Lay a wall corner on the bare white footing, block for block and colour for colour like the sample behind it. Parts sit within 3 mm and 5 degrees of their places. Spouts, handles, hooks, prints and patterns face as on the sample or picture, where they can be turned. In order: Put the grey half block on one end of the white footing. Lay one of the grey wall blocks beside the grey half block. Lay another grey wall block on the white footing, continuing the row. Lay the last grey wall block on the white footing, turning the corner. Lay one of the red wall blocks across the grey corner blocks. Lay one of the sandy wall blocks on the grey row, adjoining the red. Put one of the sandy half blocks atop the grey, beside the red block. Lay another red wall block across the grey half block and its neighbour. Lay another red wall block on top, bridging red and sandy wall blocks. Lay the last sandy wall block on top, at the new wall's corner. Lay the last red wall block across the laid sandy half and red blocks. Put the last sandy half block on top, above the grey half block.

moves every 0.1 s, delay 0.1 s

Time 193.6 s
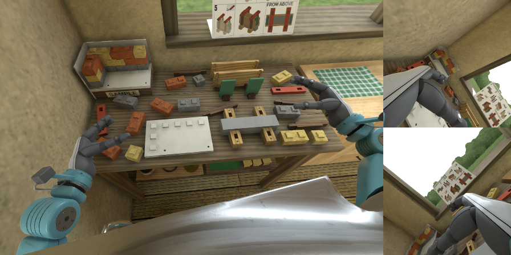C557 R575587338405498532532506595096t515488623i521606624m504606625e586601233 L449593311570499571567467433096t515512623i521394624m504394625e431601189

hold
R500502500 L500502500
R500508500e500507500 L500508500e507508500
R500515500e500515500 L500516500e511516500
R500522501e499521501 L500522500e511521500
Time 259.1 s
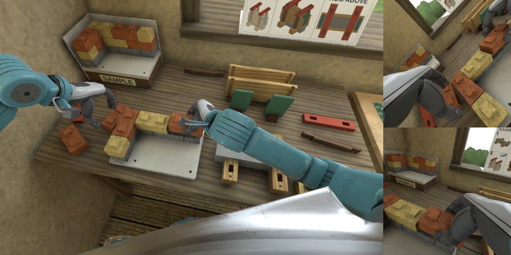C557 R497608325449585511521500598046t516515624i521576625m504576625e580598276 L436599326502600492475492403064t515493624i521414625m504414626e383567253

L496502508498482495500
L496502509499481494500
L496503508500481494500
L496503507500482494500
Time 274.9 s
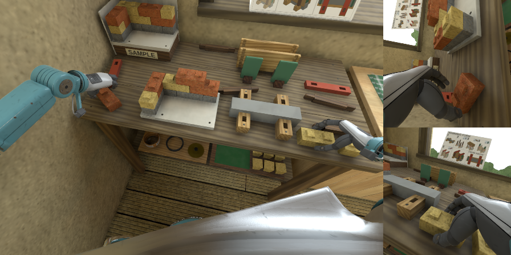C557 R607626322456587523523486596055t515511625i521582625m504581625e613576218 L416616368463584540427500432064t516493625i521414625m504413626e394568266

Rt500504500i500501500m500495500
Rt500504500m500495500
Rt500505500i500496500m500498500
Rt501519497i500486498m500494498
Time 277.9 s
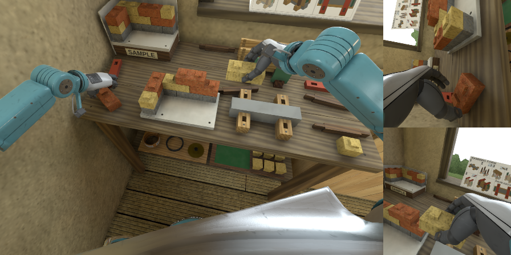C557 R534580356455587522522487597047t515516625i521578625m504577625e603576288 L416616368463584540427500432064t516493625i521414625m504413626e394568266

R446490520
R447492520
R447494520
R447497520
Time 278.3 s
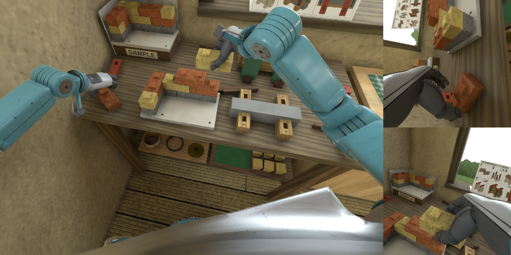C557 R512577365455587522522487597046t515516625i521578625m504577625e580577302 L416616368463584540427500432064t516493625i521414625m504413626e394568266

R447500520
R448503520e455491514
R449507520e457490511
R451514519
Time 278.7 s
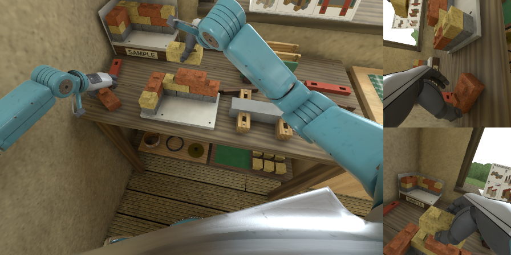C557 R489578374456587522522487597046t515516625i521578625m504577625e560574309 L416616368463584540427500432064t516493625i521414625m504413626e394568266

R457525516
R466534513
R481538507
R494536502
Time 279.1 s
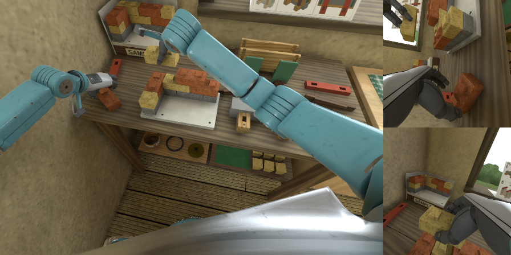C557 R472589380456587522522487597046t515516625i521578625m504577625e547575307 L416616368463584540427500432064t516493625i521414625m504413626e394568266

R501527500
R502517500
hold
hold
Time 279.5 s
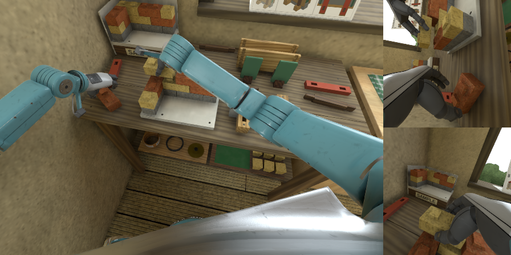C557 R471599380455587522522487597046t515516625i521577625m504577625e547578305 L416616368463584540427500432064t516493625i521414625m504413626e394568266

R501499500
hold
hold
R502501499t505537488 L500504500
R504505499499499500500 L500510500
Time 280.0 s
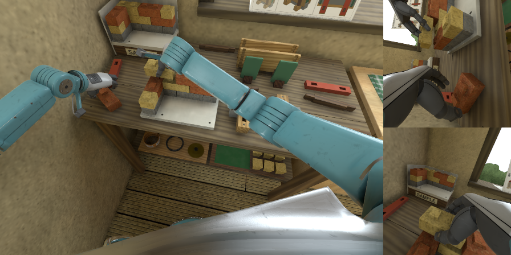C557 R472600380455587522522487597046t515516625i521578625m504577625e548578305 L416616368463584540427500432064t516493625i521414625m504413626e394568266

R505507500 L501516500
R503506500499500501500e505500500 L500519500
R501506499 L500517500t500496500i500505500m500505500
R501505499 L500513500
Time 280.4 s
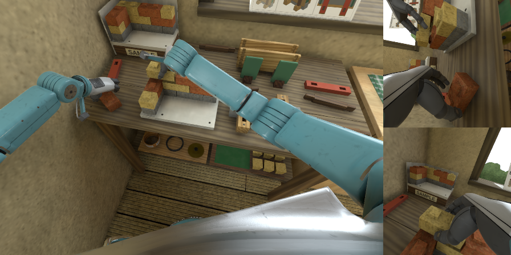C557 R473603380454587521521488597046t516516624i521578625m504577625e549579304 L415623368463584540427500432064t516493625i521414625m504413626e397571266

R501505500 L500508500i500505500m500505500
R501505500 L500504500t499496500i500505500m500506500
R500503499 L500502500t499496500i500505500m500506500
R500501499 L500501500500500499500i500505500m500506500
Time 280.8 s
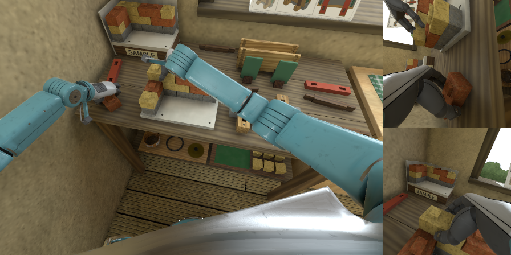C557 R473605380454586521521488597046t516516624i521578625m504577625e549580304 L416626368463584540427500432053t515488625i521420625m504420626e397572266

Lt500501500i500505500m500506500
L500500500t501493499m500503499
Lt502478497i500512498m500507498
R500502500t502527494i500484497m500489498 Lt503463491i499519495m500510496
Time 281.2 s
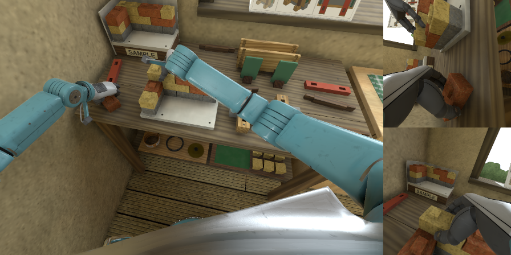C557 R473605380454586521521488597046t516516624i521578625m504577625e549580304 L416627368463584540427500432049t515488624i521424626m504424626e397572266

R500501500t500508499i500495499m500497499 Lt503462490i499522494m501512496
Rt500499500i500501500m500501500 Lt503461489i499524493m501515496
R500500500t500499500i500501500m500501500 Lt503462489
R500499500t500499500i500502500m500502500
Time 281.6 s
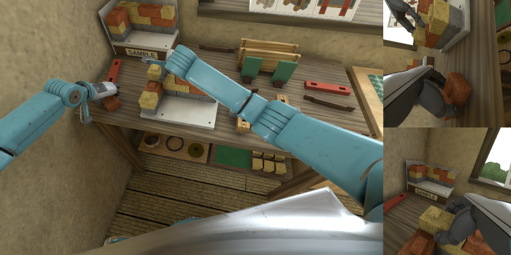C557 R473605380454586521521488597051t516514625i521580625m504579625e549580304 L416627368463584540427500432046t515485624i521425625m504424626e397572266

R500498500t500498500i500502500m500502500
R499495500t500493500i500506500m500506500 L500499500
R500489500t500491500i500509500m500508500 L500497500
R503482499t499494500i500506500m500506500 L500493500
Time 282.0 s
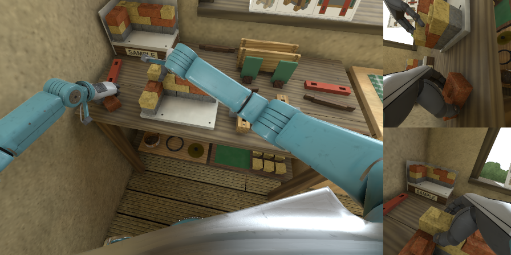C557 R473603380454586521521488597061t516508625i521585625m504584626e549579304 L416627368463584539427500432046t515485624i521424625m504424626e397572266

R516474496500501500500t499499500i500501500m500502500 L500487500
R530469492500502500500 L502479500501501500500
R543475488500503500500e536502500 L505467499500503500500
R550484486500505500500e542504496 L510456498500506500500
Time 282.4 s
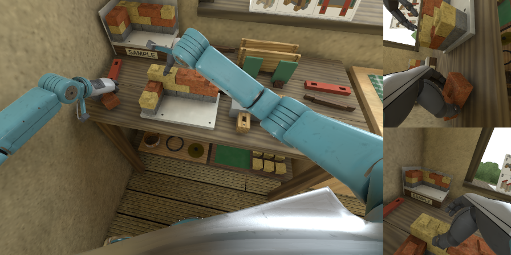C557 R484592377455586522524488596065t515507625i521586625m504586626e559579305 L416619368464584540426500433046t516486625i521425625m504424626e395569266

R554491485499506500500 L518452496500511500500
R555494484499506500500 L525454494500515500500
R555498484499507500500 L529461493500518500500
R555500484499509500500 L530468493499519500500
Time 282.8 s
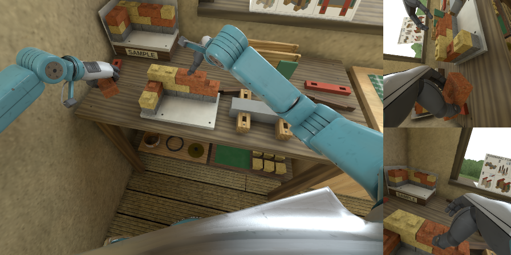C557 R507589371457586526533488594064t515507625i521586625m504586626e577581300 L426600366473584547414500449046t516486625i521425625m504424626e391562267

R555501484499510500500e541500481 L531475494499520500500
R555502484499510500500 L531480494500520500500
R555504483499511500500 L531485494500520499500
R554505482499512500500 L531488494499519499500
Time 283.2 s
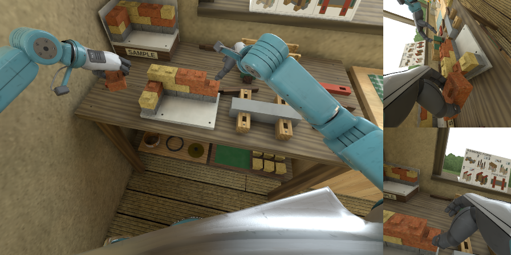C557 R530589364460586531547490588064t515507625i521586625m504586626e594581290 L440592364488584552403500477046t516486625i521424625m504424626e394559271

R553505482499513500500 L531492494499519500500
R553506482499513500500e536489472 L531496494500519500500
R553507482499514500500e535485471 L531500494500519500500
R552507481498515501500 L529506494500519500500
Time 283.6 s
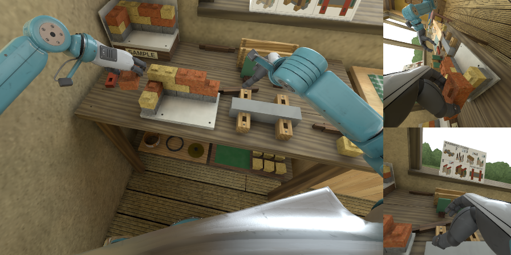C557 R553592357467587537563491577064t515507625i521586625m504586626e609577278 L453590361503585553400500504046t516486625i521425625m504424626e400558276

R552507481498516501500 L524514495500516500500
R552508480499517501500 L518520496499511500500
R551509480499518500500 L510518498500506500500
R551510479499519500500 L504513499
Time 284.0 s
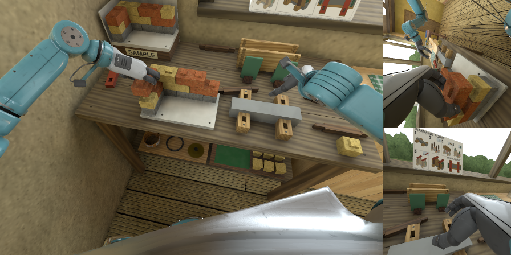C557 R575595348475587543580494560064t515507625i521586625m504586626e620570264 L462598360512585551402500522046t516486625i521425625m504424626e406561279

R550510479499520501500e513490469
R549511478499520501500 Lt501462489
R547511476499520501500
R545512475499520501500
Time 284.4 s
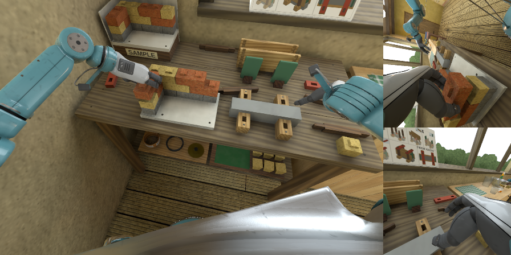C557 R596600339486587548593496535064t515507625i521586625m504586626e624569250 L462599360512585551402500522046t516486625i521425625m504424626e406562278

R543512475500520501500
R541513474500520501500e494508472
R539513472499520501500e494507474
R538513472499520501500e492508476
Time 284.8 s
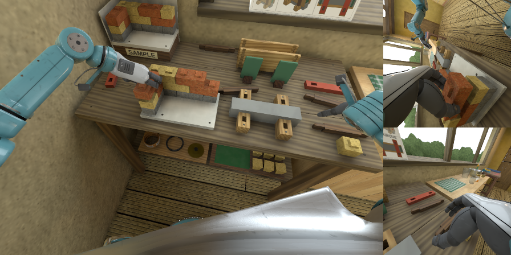C557 R614605328498587550600498507064t515507625i521586625m504586626e621573237 L462599360512585551402500522046t515486625i521425625m504424626e406562278

R536515471500520501500e491508477
R533516472500519501500e490508479
R528517475500517500500e491507483 L500499499
R521517480500513500500
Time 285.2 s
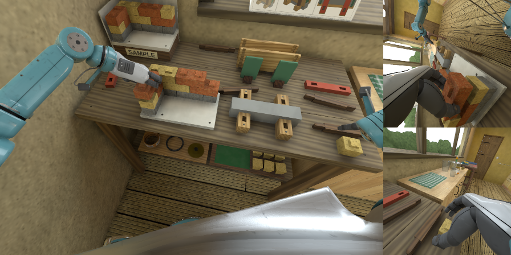C557 R629611317510587548598500480064t515507625i521586625m504586626e617576228 L462599360512585551402500522046t515486625i521425625m504424626e406562278

R512515488500508500500
R505512495 L500499500
R501507499500501500500
hold
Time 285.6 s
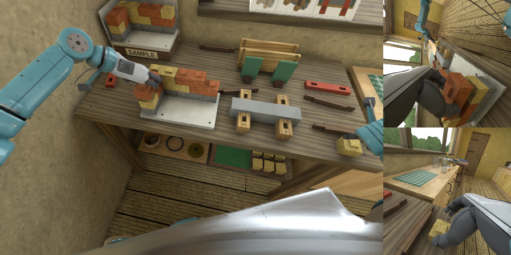C557 R632616314514587548596500473064t515507625i521586625m504586626e615578226 L462599360512585551402500522046t515486625i521425625m504424626e406562278

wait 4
R501499501
hold
hold
R500501500 L500499500
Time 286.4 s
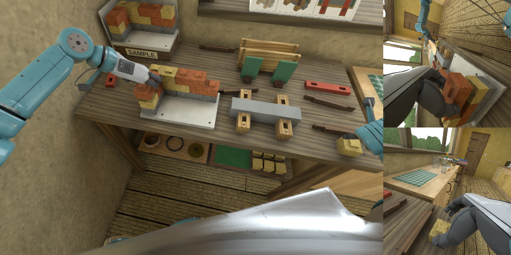C557 R632616314514587547596500473064t515507625i521586625m504586626e615578227 L462599360512585551402500522046t515486625i521425625m504424626e406562278

R500506500 L501502502
R500512500 L501506504
R500518500 L501507504
R500520500t500502500i500497500m500497500e498503499 L501506502
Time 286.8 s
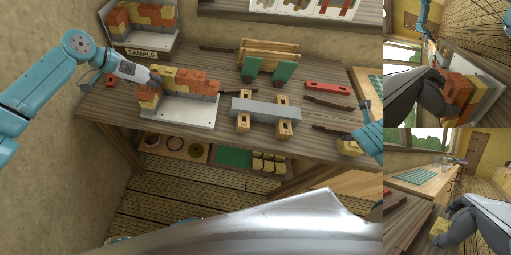C557 R632621314514587548596500473064t515507625i521586625m504586626e614579226 L462602361512585551402500522046t515486625i521425625m504424626e408563279

R500516499t500504500i500495500m500495500 L501505500
R500511499t500504500i500495500m500495500 L500505500
R499507499t500504500i500495500m500495500 L500505500
R500503500t500504500i500495500m500495500 L500504500
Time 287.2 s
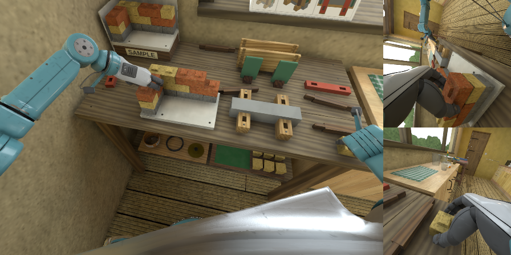C557 R632626314514587547596500473055t515511625i521581625m504581626e614580226 L462604361512585551402500522046t515486625i521425625m504424626e409564279

Rt500504500i500495500m500494500
Rt500504500i500495500m500494500
R500500500t500500499i500499500m500499500
Rt501514499i499492499m500496499
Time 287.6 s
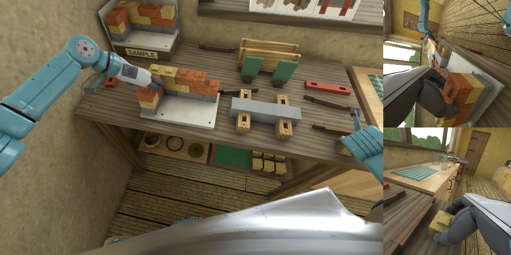C557 R632626314514587548596500473050t515512625i521577626m504577626e614580227 L462605362512585552402500522046t515486624i521425625m504424626e409564279

Rt502528495i499484497m501492498
Rt503538490i499477494m501488496 L500502500t500480497i500512498m500507498
L500501500t501500500i500500501m500501500
R499496501t503538489i499475493m500485495 L500500500t500501500i500499500m500499500
R498489502500499500500 L500500500t500501500i500498500m500498500
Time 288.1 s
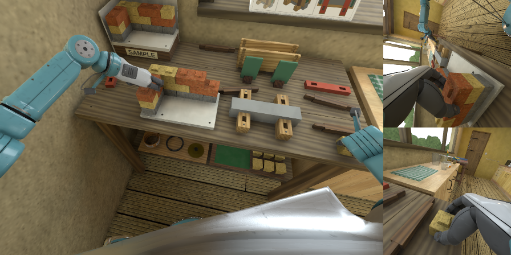C557 R632626314514587547596500473046t516515624i521576625m504577625e613580227 L462605362512585552402500522049t514487625i521424626m504423626e409564279

R491479507500495500500t503537489 L500499500t500501500i500498500m500498500
R481470514500491500500m501485496e510491510 L500498500t500502500i500497500m500497500
R471468521500487500500e512491517 L500494500t501506500i500492500m500493500
R464471526500484500500e511492522 L500488500m500492500e496491502
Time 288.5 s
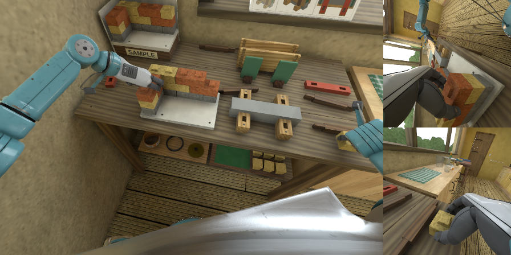C557 R627617318509587549598500482046t516515625i520576625m504576625e617577230 L462604361512585551402500522054t514490625i521421626m504421626e409564279

R460475528500482500500e510494526 L500477498t501503500
R458478528500481500500e509493529 L500464494
R456482527500480500500e507494530 L501465482t500499500
R456483527500480501500e505493531 L503478467
